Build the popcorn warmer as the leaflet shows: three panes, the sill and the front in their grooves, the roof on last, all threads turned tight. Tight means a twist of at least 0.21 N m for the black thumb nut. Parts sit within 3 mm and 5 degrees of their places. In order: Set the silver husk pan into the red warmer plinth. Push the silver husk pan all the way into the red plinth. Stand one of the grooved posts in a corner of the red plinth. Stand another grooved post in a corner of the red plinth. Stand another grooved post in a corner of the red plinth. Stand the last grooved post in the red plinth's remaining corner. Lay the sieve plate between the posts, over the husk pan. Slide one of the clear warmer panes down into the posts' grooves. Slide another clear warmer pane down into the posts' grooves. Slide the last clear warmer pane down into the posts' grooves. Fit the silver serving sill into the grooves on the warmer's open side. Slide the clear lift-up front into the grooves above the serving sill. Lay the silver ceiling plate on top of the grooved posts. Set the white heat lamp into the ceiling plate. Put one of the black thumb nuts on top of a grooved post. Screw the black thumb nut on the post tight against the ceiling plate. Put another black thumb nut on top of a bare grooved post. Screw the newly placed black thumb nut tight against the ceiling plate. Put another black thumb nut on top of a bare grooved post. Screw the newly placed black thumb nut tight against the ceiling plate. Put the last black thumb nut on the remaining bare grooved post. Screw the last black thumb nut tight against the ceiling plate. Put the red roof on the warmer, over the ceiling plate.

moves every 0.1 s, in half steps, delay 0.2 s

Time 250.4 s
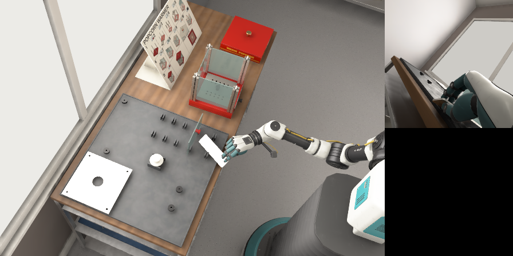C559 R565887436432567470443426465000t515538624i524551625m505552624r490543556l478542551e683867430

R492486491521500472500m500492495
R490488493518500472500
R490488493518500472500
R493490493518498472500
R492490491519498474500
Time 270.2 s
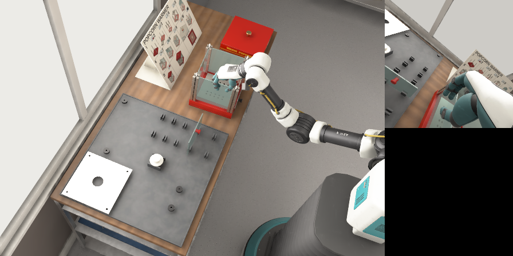C559 R553834485496600502407496537022t515528624i524565625m507565625r490540566l479539560e629831436

R432558413500504500500
R437558419
R446558428500502500500
R459544445
R473530462
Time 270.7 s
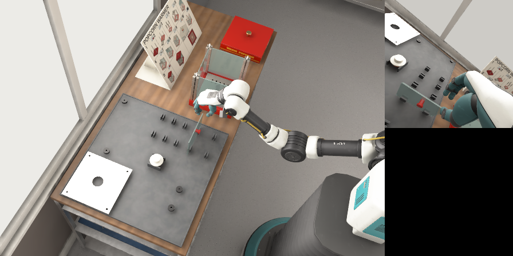C559 R535849464497600501408497539022t515528624i524566625m507565625r490540566l479539560e623832418

R486514480
R496504490
hold
hold
R500504497
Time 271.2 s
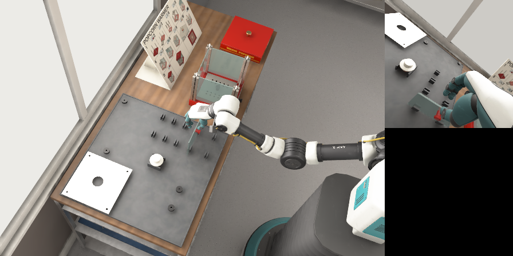C559 R530855457497600501408497539022t515528624i524566625m507565625r490540566l479539560e622832414

R500512497
R503524497501502499500
R503534497
R502540496
R501538499
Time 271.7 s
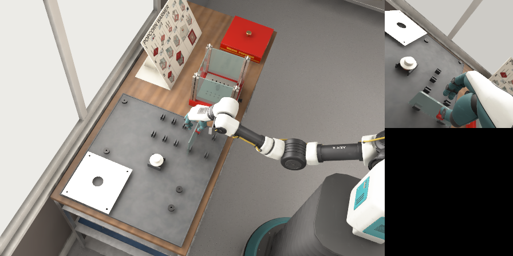C559 R530860457498600501408497540022t515528624i524566625m507565625r490540566l479539560e622834414

R501528499500500500500
R501516499
R503506497
hold
hold
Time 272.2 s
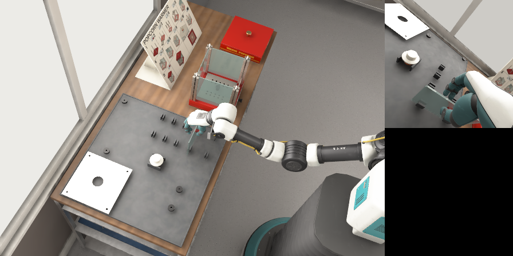C559 R530868457498600501408498540022t515528624i524566625m507565625r490540566l479539560e624836414

Rt500504500i500495500m500495500
hold
Ri500495500m500495500
Rt500503500i500494500m500495500
Rt500503500i500495500m500495500
Rt500503500i500494500m500495500
